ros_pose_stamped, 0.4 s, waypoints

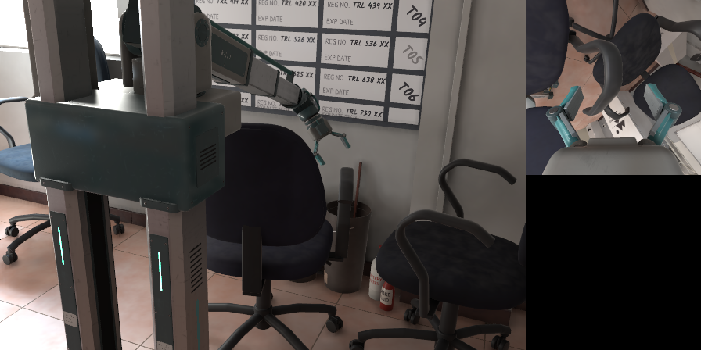R 812 -168 715, -1 -61 -79, 63 -62 47, 96. Base. Camera -913 -649 1282, 86 38 -34, 41 -91 1
pose: {position: {x: 0.8121, y: -0.1684, z: 0.7148}, orientation: {x: 0.894, y: 0.312, z: -0.113, w: 0.301}}
gripper: {position: 0.0960}
base: {forward: 0.0000, left: 0.0000, turn_left: 0.000}

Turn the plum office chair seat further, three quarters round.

pose: {position: {x: 0.8110, y: -0.2055, z: 0.6704}, orientation: {x: 0.896, y: 0.306, z: -0.110, w: 0.304}}
base: {forward: 0.0000, left: 0.0002, turn_left: 0.000}
